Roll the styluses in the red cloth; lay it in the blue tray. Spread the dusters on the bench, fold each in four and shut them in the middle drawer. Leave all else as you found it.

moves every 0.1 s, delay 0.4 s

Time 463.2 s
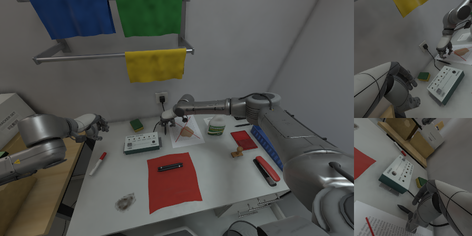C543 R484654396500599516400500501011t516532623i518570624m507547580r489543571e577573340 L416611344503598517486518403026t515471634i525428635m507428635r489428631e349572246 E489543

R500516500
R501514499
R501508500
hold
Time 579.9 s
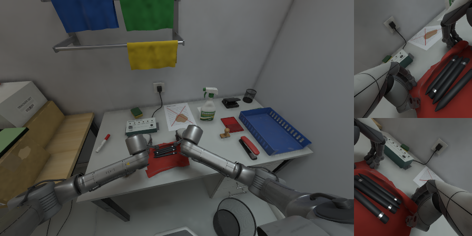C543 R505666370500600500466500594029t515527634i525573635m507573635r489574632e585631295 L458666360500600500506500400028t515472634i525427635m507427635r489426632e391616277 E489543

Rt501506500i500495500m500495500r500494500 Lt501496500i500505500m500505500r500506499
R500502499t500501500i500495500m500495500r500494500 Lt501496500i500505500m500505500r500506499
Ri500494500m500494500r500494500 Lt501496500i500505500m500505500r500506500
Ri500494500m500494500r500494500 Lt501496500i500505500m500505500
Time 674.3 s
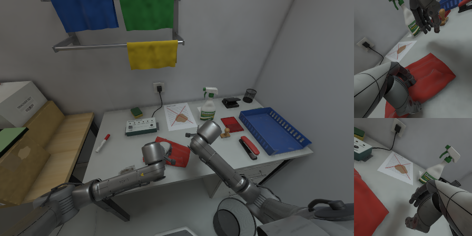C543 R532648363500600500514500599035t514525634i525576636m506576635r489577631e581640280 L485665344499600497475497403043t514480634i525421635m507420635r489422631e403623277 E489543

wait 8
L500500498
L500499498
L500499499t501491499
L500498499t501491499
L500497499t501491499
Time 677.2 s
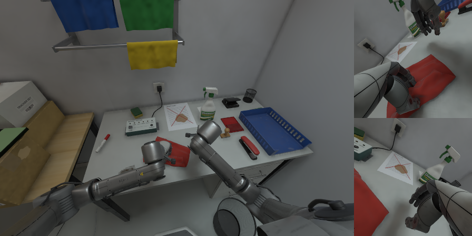C543 R532648362500600500514500599035t514525634i525576636m506576635r489577631e581640280 L485663344499600497475497403030t515471633i525426635m507424634r489425631e403623278 E489543

Lt500497500m500502500r500501500
Lt500496499i499504499m500503499
Lt500497499i499504499
Lt500498500m500502500r500501500
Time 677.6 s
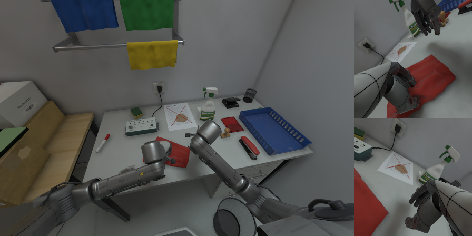C543 R532648363500600500514500599035t514525634i525576636m506576635r489577631e581640280 L485663344499600497475497403028t515470633i525426635m507425635r489426631e403623278 E489543

Lt500498500i500503500
Lt500498500
Lt500497500i500503500m500502500r500501500
hold
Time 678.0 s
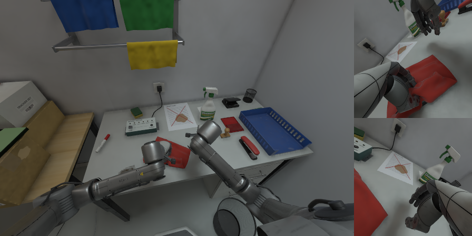C543 R532648362500600500514500599035t514525634i525576636m506576635r489577631e581640280 L485663344499600497475497403023t516468633i524428635m507427634r489427631e403623278 E489543

Lt500496499i500504499
Lt500496499m500503499r500501500
Lt500497499
Lt499502500i500498500m500498500r500496500
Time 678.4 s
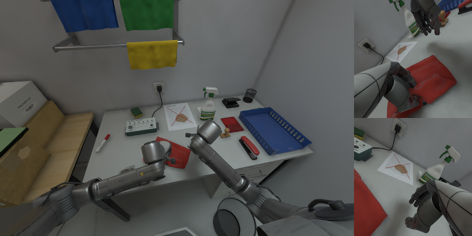C543 R532648362500600500514500599035t514525634i525576636m506576635r489577631e581640280 L485663344499600497475497403023t516468634i525429635m507428635r489428631e403623278 E489543

L499500498t498511501i500489501m500490501r500488500
L499500497t497517500i500484500r500485500
L499500497t497518500i500486500m500487500r500488500
Lt498515500r500493500
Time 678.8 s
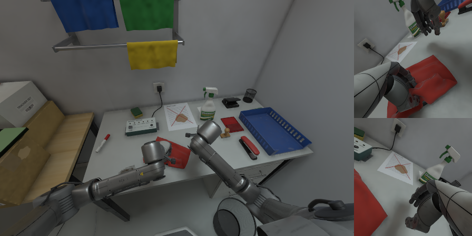C543 R532648362500600500514500599035t514525634i525576636m506576635r489577631e581640280 L485663344499600497475497403022t516468634i525430635m507429635r489429631e403623278 E489543

L499501498t498511500
L499501497
hold
Lt500501500
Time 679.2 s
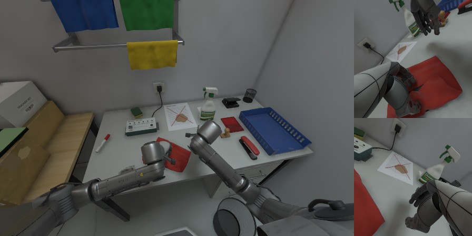C543 R532648362500600500514500599035t514525634i525576636m506576635r489577631e581640280 L485663344499600497475497403052t513483634i525414635m507416636r489414631e402623277 E489543

L500499498t500499500
L500495498t500498500e498496503
L500490498t500497500
L500487499501500499500t501496500
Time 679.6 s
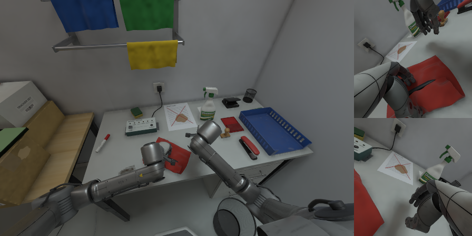C543 R532648362500600500514500599035t514525634i525576636m506576635r489577631e581640280 L485663343499600497475497403062t512491634i525413635m507413635r489412631e402623277 E489543

L500486499
L499486499501500500500
L498487501t500498500i500502500m500502500r500502500
L493490507501500500500t501495500i500505500m500505500r500505500
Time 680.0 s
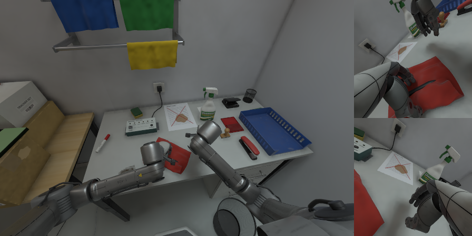C543 R532649362500600500514500599035t514525634i525576636m506576635r489577631e581640279 L485661342499600497475497403060t512489634i525413635m507413635r489412631e401622277 E489543

L487492513
L483494517500501500500t501495500i500505500m500505500r500505500
L483494518t501496500i500505500m500505500r500505500
L483494518500501500500t501496500
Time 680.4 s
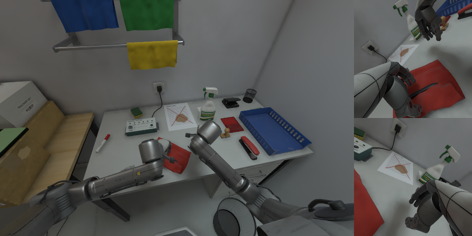C543 R532649362500600500514500599035t514525634i525576636m506576635r489577631e581640279 L484656343499600499475499403056t513486634i525414635m507414635r489413631e401621278 E489543

L483495517t501497500i500502500m500502500e488487506
L482494517500501500500t500498500i500501500
L482494517t500494499i500504499m500502499
L482494518501501500500t500499500i500499500m500499500
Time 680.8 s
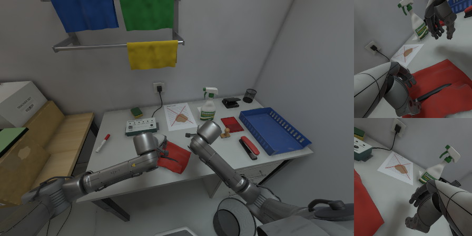C543 R532649362500600500514500599035t514525634i525576636m506576635r489577631e581640279 L478654350499600499474499403044t514480634i525421635m507420635r489419631e397617280 E489543

L484495516501501500500t500498500i500501500m500501500
L490496510t500502501i500498501m500499501
L496498503
hold
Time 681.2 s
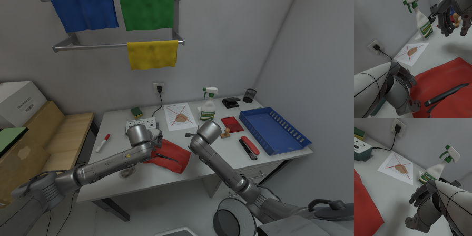C543 R532649362500600500514500599035t514525634i525576636m506576635r489577631e581640279 L471652358499600498473498404036t514476633i525424635m507422635r489421631e393612282 E489543

hold
L500499499
hold
L505500494499501500500t500502500i500498500m500498500r500498500
L514503486496502501500
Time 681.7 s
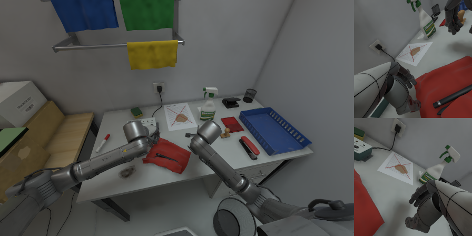C543 R532649362500600500514500599035t514525634i525576636m506576635r489577631e581640279 L467651361499600499472499404040t514477634i525422636m507421636r489421631e391610283 E489543

L521505480495503502500
L522506478494503502500
L522506477494503502500
L522506477494503502500
L523506478494503502500
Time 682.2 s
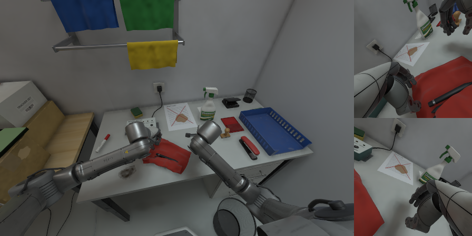C543 R532649362500600500514500599035t514525634i525576636m506576635r489577631e581640279 L471652358498600496470495405043t514479634i525420636m507420636r489419631e392610284 E489543

L523506478494503502500e515502508
L518507482495503502500
L509509490
L502511497
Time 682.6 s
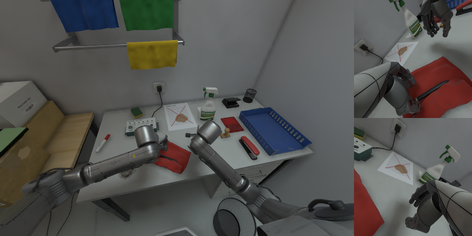C543 R532649362500600500514500599035t514525634i525576636m506576635r489577631e581640279 L480654349495599488466487407043t514479634i525420636m507419636r489419631e397612285 E489543

L499512499
L499512499
L500513499
L500510499
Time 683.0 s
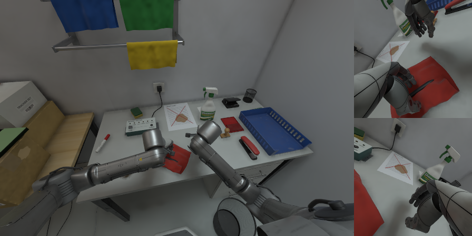C543 R532649362500600500514500599035t514525634i525576636m506576635r489577631e580640279 L486658343492598483464481409043t514479634i525420636m507419636r489419631e402614287 E489543

L499505498
L498501497500500500500
L498502496499500500500
L499502496
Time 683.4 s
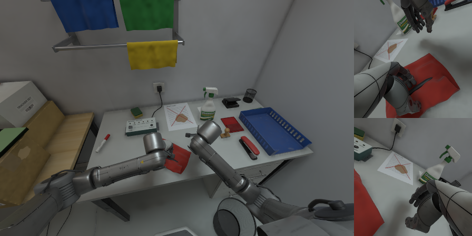C543 R532649362500600500514500599035t514525634i525576636m506576635r489577631e581640279 L486664343493598483464481409043t514479634i525420636m507419636r489419631e402616285 E489543

L499502497i500499500
hold
hold
hold
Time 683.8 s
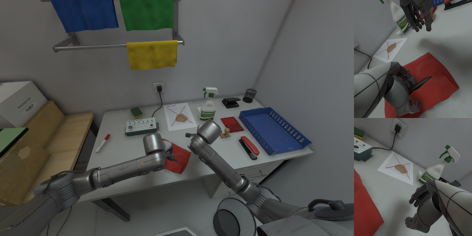C543 R532649362500600500514500599035t514525634i525576636m506576635r489577631e581640280 L485664342493598482464481409043t514479634i525420636m507419636r489419631e402616285 E489543

L499502499t501497500i500504500m500504500r500504500
L500501500499500500500t501493500i500507500m500508500r500507500
L500501501498500501500t502490500i500510500m500511500r500510500
L501501501497500501500t502489500i500511500m500511500r500511500
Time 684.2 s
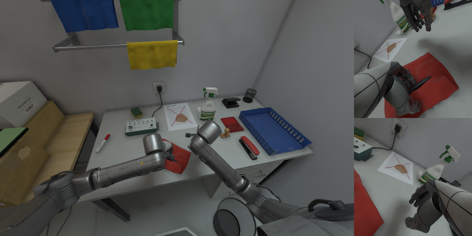C543 R532649362500600500514500599035t514525634i525576636m506576635r489577631e581640280 L485664342493598482464481409043t514479634i525419635m507419636r489419631e402616285 E489543

L501501502497500501500t502490500i500505500m500503499r500505500
L501501503497500501500t500495499i500503499m500503499r500505500
L501501503497500502500t501491498i499505499m500504499r500506500
L501501503497500502500t501492498m500505499r500507500
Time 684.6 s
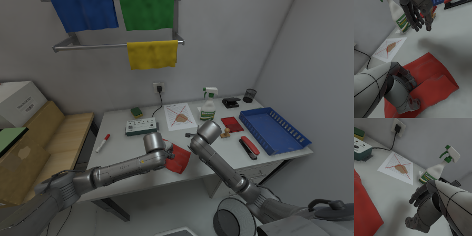C543 R532649362500600500514500599035t514525634i525576636m506576635r489577631e581640280 L485664343492598480464479409029t515473634i525428636m507428636r489427631e403616286 E489543

L501501503496500502500t501492498r500502499
L501501503495500502500t501493498m500503499r500502499
L501502503494499502500t500494499
L502501503494500502500t500496499i500502499r499500500
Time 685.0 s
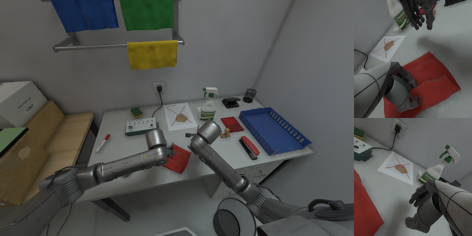C543 R532648363500600500514500599035t514525634i525576636m506576635r489577631e581640280 L486664344490596475464473410020t515470634i525434635m507433635r489435632e405615288 E489543

L501500502496500502500t500497499
Lt500496499m500501500
L500499499t500497499i500501500r501500500
hold
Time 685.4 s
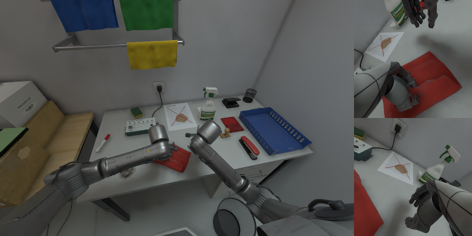C543 R532649362500600500514500599035t514525634i525576636m506576635r489577631e581640279 L486665345487594468466465413012t516465633i524436635m507436634r489437631e408613292 E489543

Lt500497500
Lt500498500i500501500
Lt500497500
Lt500497499i500502500m500501500
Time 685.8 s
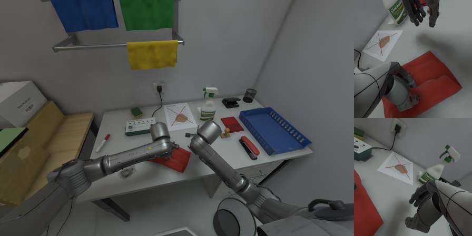C543 R532649362500600500514500599035t514525634i525576636m506576635r489577631e581640279 L486664346486593466466463414010t516463633i524437634m507437634r489437631e410612293 E489543

Lt500497499
Lt500497499
Lt499500500i500498500m500498500r500497500
Lt499504501i500494501m500495501r500494500
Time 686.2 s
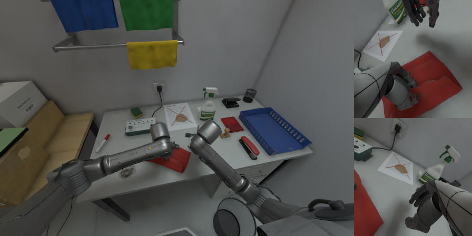C543 R532649362500600500514500599035t514525634i525576636m506576635r489577631e581640279 L487664346486593466466463414009t516463633i524437634m507437634r489437631e410612293 E489543

Lt499506501i501493501m500493501r500493500
Li501494501
Lt499505501i501494501
Li500494501
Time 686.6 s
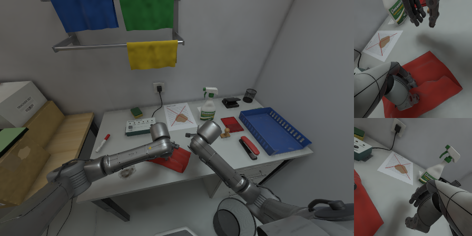C543 R532649362500600500514500599035t514525634i525576636m506576635r489577631e581640279 L487664346486593466466463414010t516463633i524437635m507436634r489435631e410612293 E489543

L499500499t500501501i500494501m500498501
L499498499t500499500i501493501
R500498499 L500494500m499498501
L500490501
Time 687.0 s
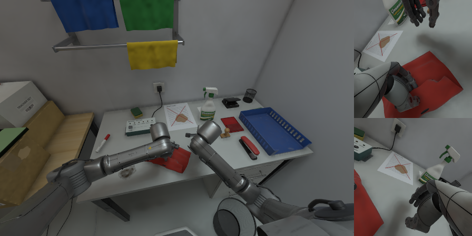C543 R532649362500600500514500599035t514525634i525576636m506576635r489577631e581640280 L487664346486593466466463414020t515469634i525434635m507432635r489430631e410612293 E489543

L501487502i500499501
L501487502i499503500m500501500
L501487501
R498499498500501500500t500502500i500498499m500498500r500498500 L498488503500500499500t500502500i500500499m501498499r500498500
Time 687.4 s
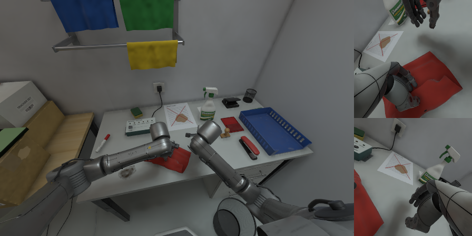C543 R532648362500600500514500599035t514525634i525576636m506576635r489577631e581640279 L487663346486593466466463413024t515469635i525427636m506430636r489429631e409611293 E489543

R495499496499502500500t500503500i500497499m500499500 L494491510503500498500t499505500i500496500m501495500r500495500
R492500495499504500500t500500501i500499500r500499500 L490495516505501498500i500496500m500495500
R491501494499505500500t500501500r500499500 L488497518505501498500
R490501494499505500500t500505499i500498500m500498500 L487496518506501498500e490493501
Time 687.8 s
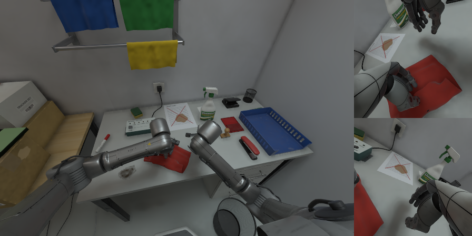C543 R532648362500600500514500599035t514525634i525576636m506576635r489577631e581640279 L487658347486593466466463413023t515469634i525430636m506430636r489429631e410609295 E489543

R491501494499505500500t500501500i500499500m501499500 L488496518506501497500
R491501494499505500500i500501500 L488496518506501497500
R491501494498505500500i500501500 L488497517506501497500
R491501494498505500500 L488496517506501498500
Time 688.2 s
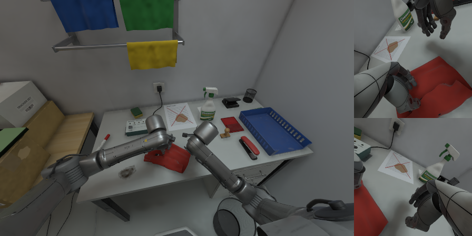C543 R529649360499600499520501598032t515527634i525575635m506575635r489575631e577640279 L483656353488595471464469412032t515474634i525426636m506425636r489425631e407608295 E489543

R491501494499505501500 L488496518506501498500
R491502494499504501500 L488496518506501498500
R491502494499504500500 L489497517506501497500
R491501494499505500500 L489497517506501497500
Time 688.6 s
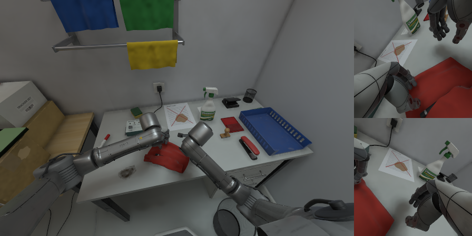C543 R526649358499600497527504596031t515527634i525575635m507574635r489575631e572641279 L479655361491597479462478410032t515474634i525426636m506425636r489424631e403606295 E489543

R492501494498505500500 L488497518506501498500
R493501495498504500500 L490496515505501498500
R496500496499502500500 L494497508
hold
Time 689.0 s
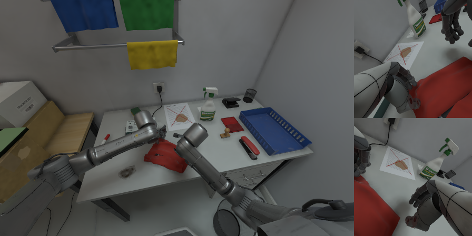C543 R522650356498600495533505594031t515527634i525574635m507574635r489575631e567642279 L474654369495599487460486410032t515474634i525426636m506425636r489424631e401605294 E489543

R500499499
L501499499
hold
R500500499t500501500m500499500r500499500 Lt501497500i500502500m500502500
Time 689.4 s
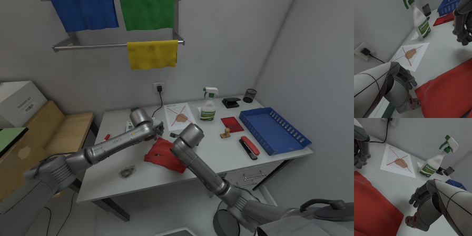C543 R520651354498600494537507592031t515527634i525574635m507574635r489575631e563643278 L471653375497600492459491409032t515474634i525426636m506425636r489424631e399604294 E489543

R497504499501501500500t501503500i500496500m500497500r500496500 L501503500501500500500t501494500i500505500m500505500r500504500
R494509499502501499500t500505499i500498500m500499500e500501498 L502508501502501499500i500506500m500506500
R492513499502502499500t500501500i500501500r500499500e500501497 L503512501502502499500t501494499i500503499m500502499r500506500
R492514498502502499500t500501500i500499500m500499500r500499500 L503513501503502499500t500499500i500501500m500501500r499500500
R491514498503502499500t500505499i500496500m499498500 L503513501m500501500r500502500
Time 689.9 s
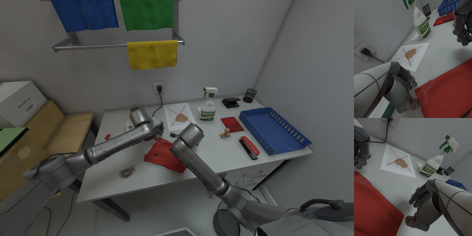C543 R520651355497600494537507592030t515528634i525574635m507574635r489574631e563643278 L471653375497600492459492409030t515472634i525427636m506426636r489425631e399604293 E489543

R491513498t500499500i500500501m499500500 L503513501503501499500
R494511499t500499500i500501500m499500500 L502510501502501499500i500501500
R498508499501500500500i500501500m500499500 L501508500
R500507499i500499499 L501506499
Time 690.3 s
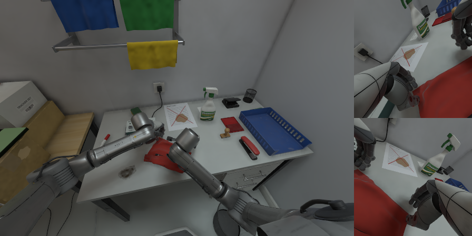C543 R516657354499600496540504592025t515530634i525572635m507572635r489572631e563643277 L472658376498600496457495410020t516467634i525431635m506430635r489429631e400607292 E489543

R501507499i500499500 L500506499
R500507499i500499500 L500506499
R500506499 L500505499
R500504499 L500503499
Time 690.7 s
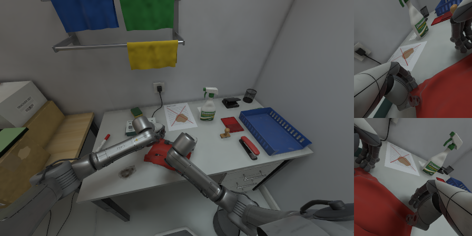C543 R514661354499600499541502591025t515531634i525572635m506571635r489571631e562644275 L473663377499600497456497410020t516468634i525431636m506431635r489431631e401609291 E489543

hold
hold
hold
hold
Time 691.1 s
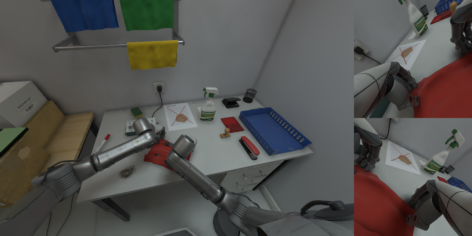C543 R514664354499600499541502591024t515531634i525571635m506570635r489571631e562645273 L473665377499600497456497410020t516468634i525432635m506431635r489431631e402610290 E489543

R500501500 L500501499i500499500m501500500
R500502500
R500503499
R500502499 Li501499500m500499500
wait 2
Rt500501500i500498500m500498500r500497500 Lt501497500i500501501m500502501r500502500
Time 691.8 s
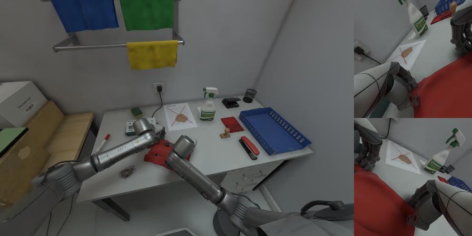C543 R514665355499600499541502591024t515531634i525571635m506570635r489571631e563645273 L473665377499600498456497410020t516468634i525432635m507432635r489431631e402611290 E489543

R500501499t501504500i500496500m500496500r500495500 L500501499t501494500i500503501m500504501r500504500
R500502499m500496500r500495500 Li500504500m500505500
Ri500495500m500495500r500495500 Lt501495500i500506500m500506500r500504500
Rt500503500i500495500m500495500r500495500 Lt501495500i500506500m500506500r500504500
Ri500494500m500495500r500495500 Lt501495500i500505500m500505500r500504500
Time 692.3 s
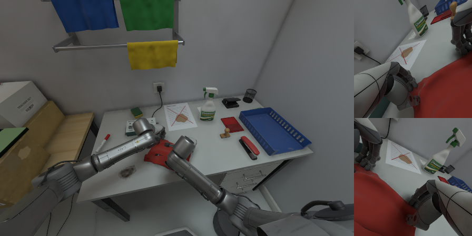C543 R514666355499600499541501591022t515531634i525570635m506569635r489569631e563645273 L473665377499600498456498410018t516466634i525432635m507432636r489432631e402611290 E489543

Rt500503500i500493499m500495500r500495500 Lt501495500i500506500m500506500r500504500
Rt501503500i500492499m500495500r500495500 Lt501495500i500506500m500506500r500504500
Rt501504500i500493499m500495500r500495500 Lt501495500i500506500m500506500r500504500
Ri500495500m500495500r500495500 Lt501493499i499506498m499506499r500504500
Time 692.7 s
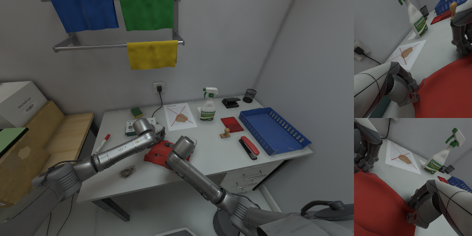C543 R514666355499600499541501591014t516535634i525567636m506563635r489563631e563645273 L473665377499600498456498410004t517460635i525439636m507440636r489437631e402611291 E489543

Rt501505500i500495500m500494500r500495500 Lt502486496i498508498m499505498r500506500
R500502499t500501500i499494500m500494499r500495500 L499501499t503474490i497512495m499509496r500506500
Ri499493499m500493499 Lt505464484i496515493m499511494
Rt501507498i499495498m500497498 Lt504465484
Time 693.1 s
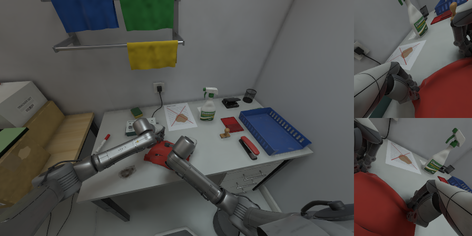C543 R514666355499600499541501591007t516537634i525560636m506559636r489557631e563645273 L473665377499600498456498410000t517459636i526444636m507444637r489442631e402611291 E489543

Rt502519494i498490495m500496497 L499502499t504467484
Rt504530489i496485493m500493496 Lt504468485
Rt504534486i496484492m499491495 Lt504468485i496517492
Rt504532487i496486493m499491496 Lt504469485
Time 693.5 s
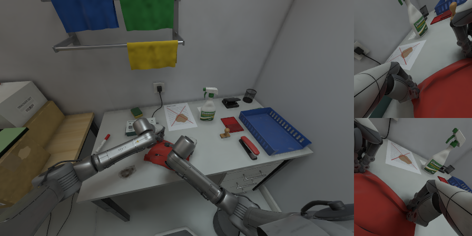C543 R514665355499600499541501591003t516535635i525556636m506554636r489551632e563645273 L473665377499600498456497410000t518455635i525449635m506445637r489448631e402611291 E489543

Rt504532487i497486493 Lt504469485
Rt504532486 Lt504469485
Rt504532486i493489495m500490495 Lt504469485
Rt504532486 Lt504469485
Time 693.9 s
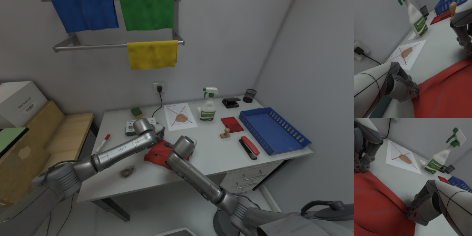C543 R514666355499600499541501591000t517539634i523552635m506554635r489551632e563645273 L473665377499600498455497410000t518454635i524447635m506445636r489448631e402611291 E489543

Rt504532486m499490495 Lt504468485
Rt504532486 Lt504468485
Rt504532486m498489495 Lt504469485
Rt504532486 Lt504469485
